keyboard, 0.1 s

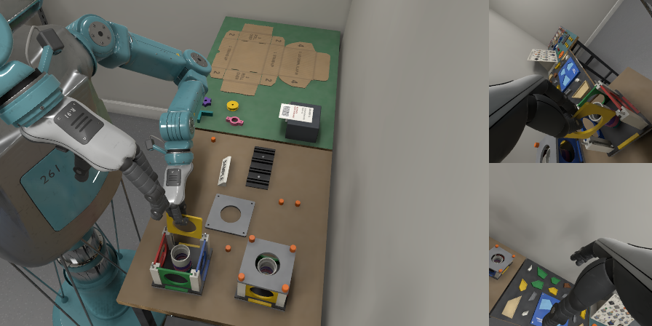R -147 405 297, 0 100 0, 92 0 -38, 96, tips 15 -12 123, 21 106 124, 4 106 125. L -128 814 516, 18 97 -14, 12 12 98, 0, tips 15 -37 124, 22 -51 126, 5 -53 124. Base. Camera 997, 2 76 65, 100 -3 0

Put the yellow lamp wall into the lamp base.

L> f2 w6 k7 j1 x1
